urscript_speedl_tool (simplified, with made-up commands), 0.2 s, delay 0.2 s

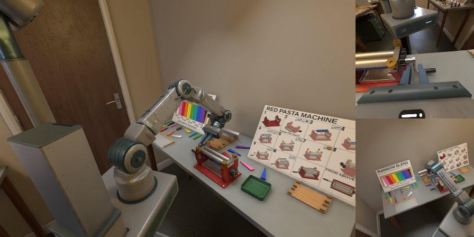R 80 505 800, -70 50 -51, -59 0 81, 18. Base. Camera 1371, -5 38 92, 99 13 0

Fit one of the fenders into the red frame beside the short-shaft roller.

speedl(in_tool([-0.021, -0.002, -0.153, 0.75, -0.67, -0.62]), a=5)
rq_move(213)
set_base([0.000, 0.000, 0.00])
